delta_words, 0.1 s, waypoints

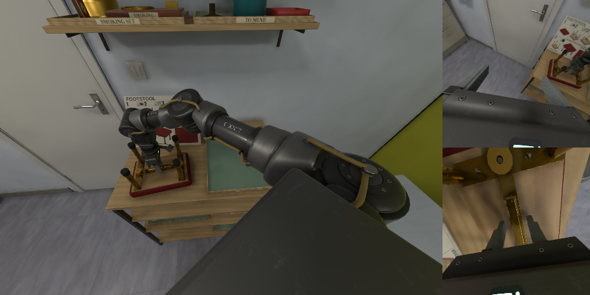R -306 594 439, 0 100 0, 25 0 -97, 44. L -574 222 -19, -39 59 71, 90 9 42, 110. Base. Head -41 46. Camera 1488, 0 72 69, 100 0 0

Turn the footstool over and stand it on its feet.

R right 0 tipaway 0 close 44 L right 1 down 1 B500500500 E504500
